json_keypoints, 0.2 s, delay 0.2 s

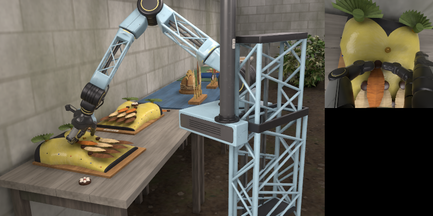R 602 511 899, 54 14 -83, 48 -86 17, 18, tips 0 -23 158, 30 106 172, 0 18 162, -30 95 176. Base. Camera -791 1042 1399, 77 -58 -25, -61 -79 -4
{"arm": {"points": [538.0, 494.4, 998.8, 593.3, 527.1, 895.8, 611.4, 494.9, 902.1], "thumb": [0.0, -23.2, 158.3], "index": [30.3, 105.5, 171.9], "middle": [0.0, 17.6, 161.7], "ring": [-30.3, 95.0, 176.3]}, "base": [0.0, 0.0, 0.000]}

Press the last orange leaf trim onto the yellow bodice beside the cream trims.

{"arm": {"points": [541.0, 486.6, 1025.8, 591.5, 527.7, 921.0, 619.1, 478.6, 930.6], "thumb": [0.0, -31.4, 158.3], "index": [30.3, 122.0, 159.2], "middle": [0.0, 28.7, 160.4], "ring": [-30.3, 119.4, 161.2]}}
